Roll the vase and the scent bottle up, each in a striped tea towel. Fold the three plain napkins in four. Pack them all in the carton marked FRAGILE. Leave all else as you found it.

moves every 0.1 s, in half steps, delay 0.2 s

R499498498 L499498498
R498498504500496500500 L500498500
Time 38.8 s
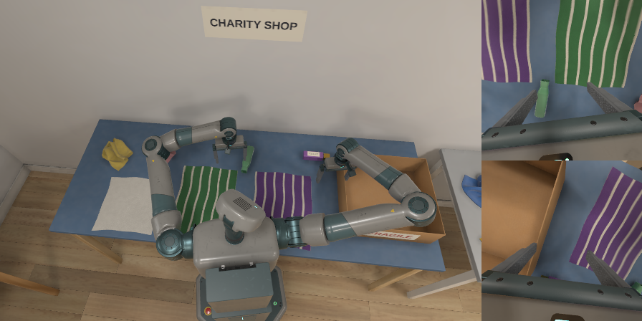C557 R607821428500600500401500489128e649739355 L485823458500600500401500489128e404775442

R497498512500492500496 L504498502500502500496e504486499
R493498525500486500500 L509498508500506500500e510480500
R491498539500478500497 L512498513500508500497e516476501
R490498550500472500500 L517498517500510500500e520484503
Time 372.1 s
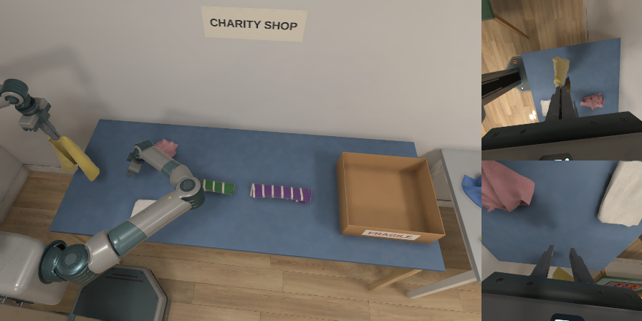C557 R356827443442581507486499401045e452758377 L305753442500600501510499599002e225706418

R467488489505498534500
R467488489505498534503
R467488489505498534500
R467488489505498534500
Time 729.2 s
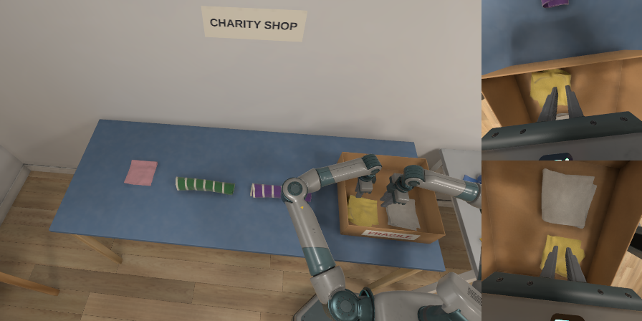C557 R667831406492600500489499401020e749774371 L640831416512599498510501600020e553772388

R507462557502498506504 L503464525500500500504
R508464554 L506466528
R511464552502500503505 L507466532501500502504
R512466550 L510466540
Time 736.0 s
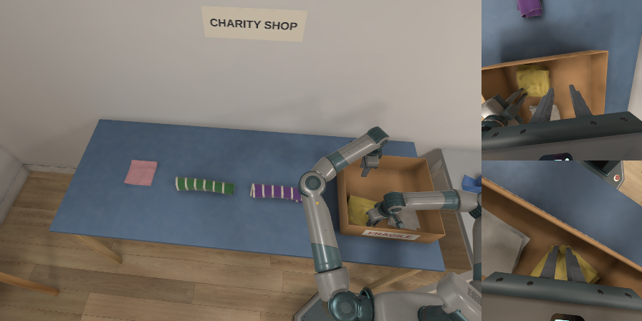C557 R657857385499600500403499475013e741779375 L645815437512599498510501599039e568764390

hold
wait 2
R503494498499500498500
R503480498498500497503
R502460499
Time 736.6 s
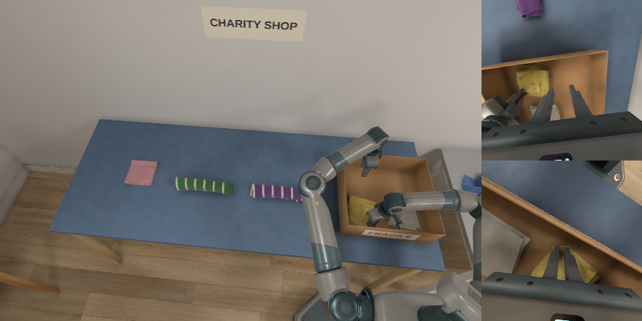C557 R657857385499600500403499475013e741779375 L645815437512599498510501599039e568764390

R499444498499500498505
R503432500
R505426504500500500503
R508424507
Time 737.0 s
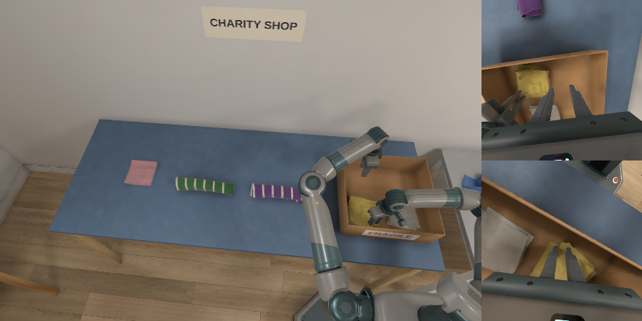C557 R657848386500600499403500475020e741774375 L645815437512599498510501599039e568764390

R512426509500500500503
R514428512502492499500
R519430516502482499503
R524432519503472500500
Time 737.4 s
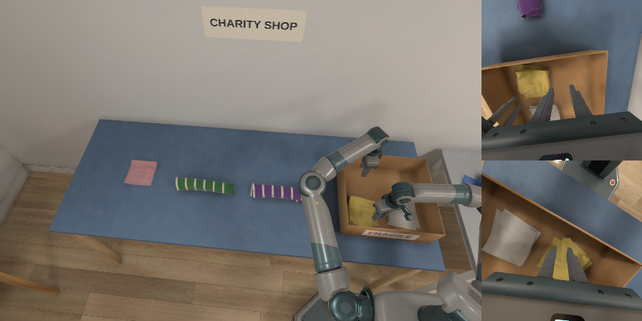C557 R659835388500600500403500474026e743766373 L645815437512599498510501599039e568764390

R532432523504468502500
R537436527504466502500e530476480
R538442531504466502505
R535452534504464502500
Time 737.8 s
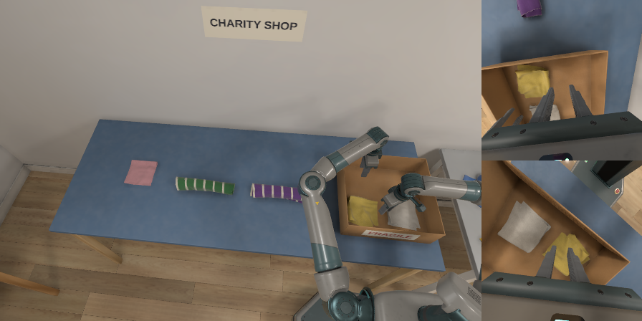C557 R665823392499600501410500456029e747761370 L645815437512599498510501599039e568764390

R531464535504464502500
R523476538503466500500
R516486538503466500500 L499498498
R511494539503466500500 L499498498502498499500
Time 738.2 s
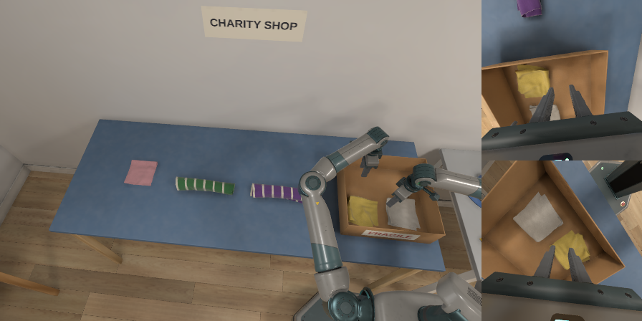C557 R670816399497600503422499437034e751760368 L645815437512599498510501599039e568764390

R510496540504466502503 L499496498
R509496543502466503500
R509496546502466503500
R506496548502466503500 L500496497
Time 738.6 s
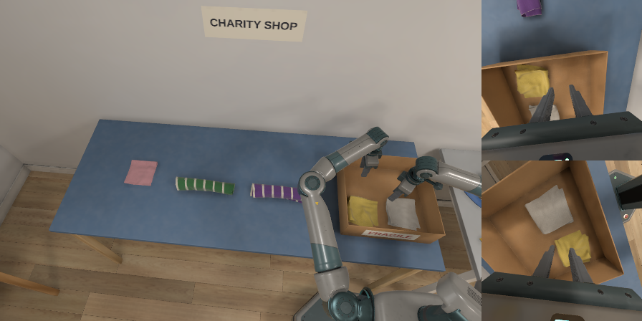C557 R672815406495600503438499422037e751762368 L645815437512599499509500600039e568764390

R504496549504466502500
R504496552504464502500e483508510 L499494496
R502496553504464502503e478506511
R502498556502466503500
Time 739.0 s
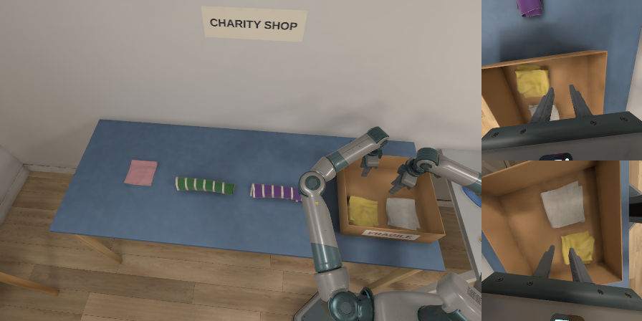C557 R673814416492600503456499410037e749765370 L645814437512599499509500600039e568764390

R500498557502466503500 L499496498
R498498558502468503500 L499494498
R496498555504470502500
R495498544504476502500 L500494497502500499500
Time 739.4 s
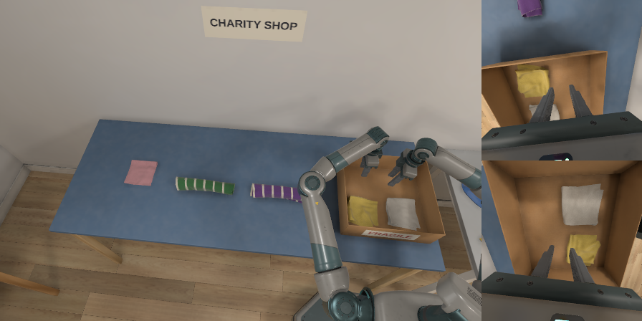C557 R673814427490599501477499403040e744766372 L645814437512599499509500600039e568763390

R495498531503482500500
R497498517
hold
R501498502
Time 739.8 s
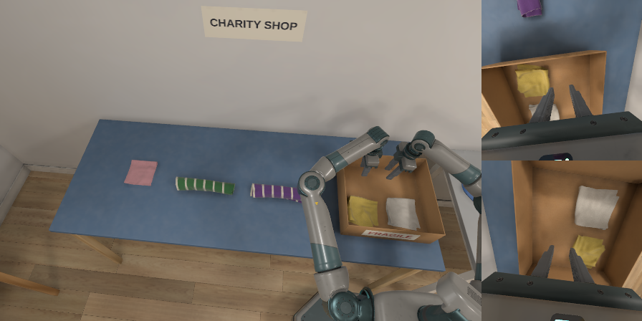C557 R673814433489599501490500401040e739767374 L645813437513599499509499600039e568763390

hold
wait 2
B500502500
B500505500
B500510500
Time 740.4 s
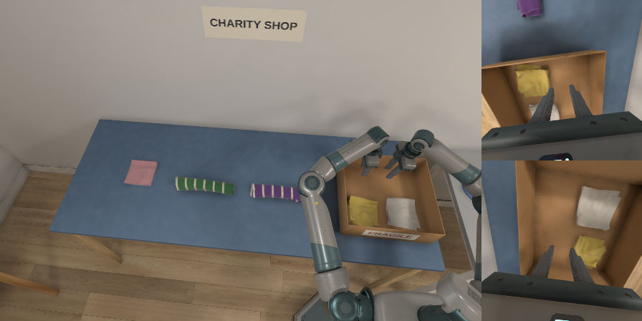C557 R673814434489599501490500401040e739767374 L645813437513599499509499600039e568763390

B500514500
B501518500
B501522500
B501526500
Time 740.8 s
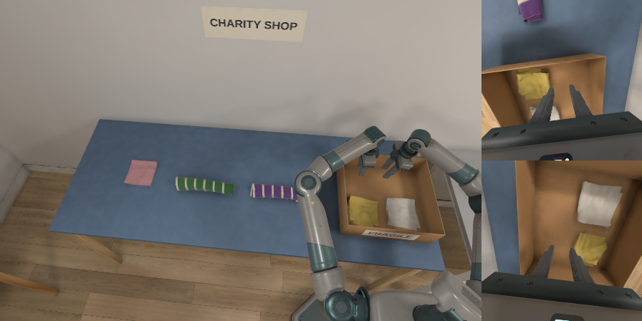C557 R667814435489599501489500401040e733767375 L639813437512599499509499600039e562763390

B500529500
B500533500
B501536500
B501540500
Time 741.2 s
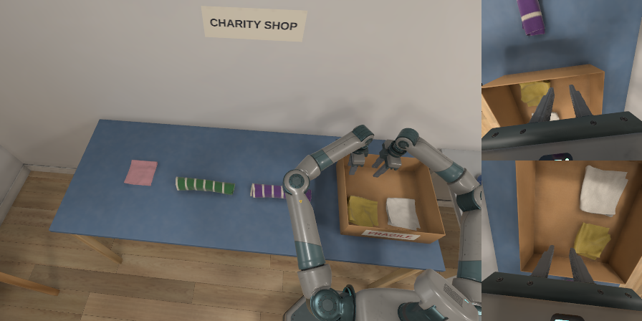C557 R654814436489599501489500401040e720767376 L627813439512599499509500600039e549763392

B501544500
B501547500
B501549500
B501553500
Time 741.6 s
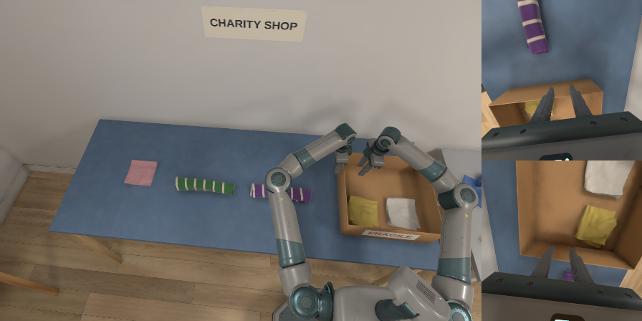C557 R638814438489599501489500401040e707767378 L611813441512599499509500600039e535763393

B501556500
B501558500
B501560501
B502563501
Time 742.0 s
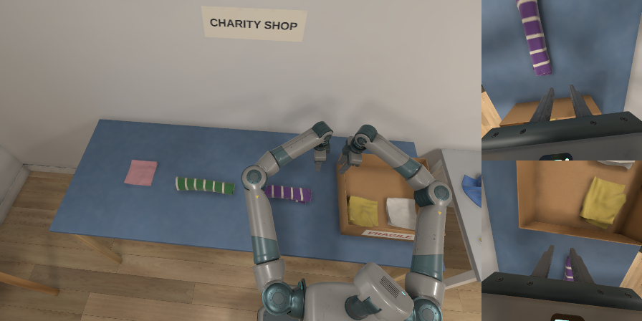C557 R615814441489599501489500401040e684767381 L587813444513599499509499600039e513763396

B502565500
B501567500
B501569500
B501571500
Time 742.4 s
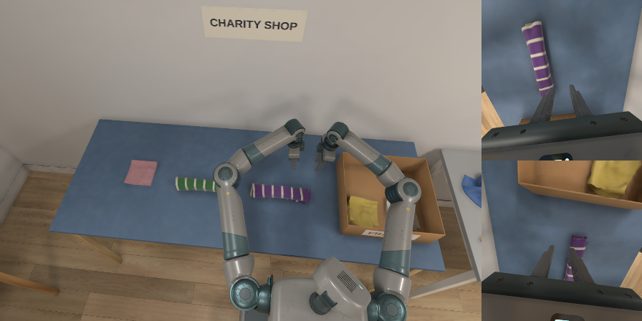C557 R583814445489599501490500401040e649767385 L555814448513599499509500600039e478763400

B502572500
B502573500
B502573500
B501574500
